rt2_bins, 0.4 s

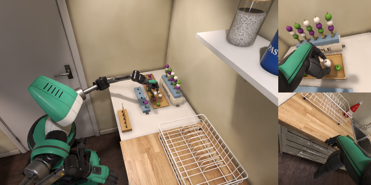R 401 -356 93, 0 0 -100, 100 0 0, 96, tips 15 -12 123, 21 106 124, 4 106 125, -13 107 122, -28 104 102. L 753 251 93, 28 -22 -93, -85 -52 -13, 14, tips 15 -25 124, 15 -64 125, 6 -44 68, -10 -41 61, -21 -40 55. Base. Camera 541 -723 988, 7 74 -67, 100 -9 0

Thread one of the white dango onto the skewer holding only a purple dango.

0 128 128 128 128 128 128 0 128 128 128 128 128 128 128 128 128 128 128 128 128 128 128 80 109 166 127 128 113 255 129 125 128 129 131 127 128 128 126 128 126 126 127 127 125 128 128 128
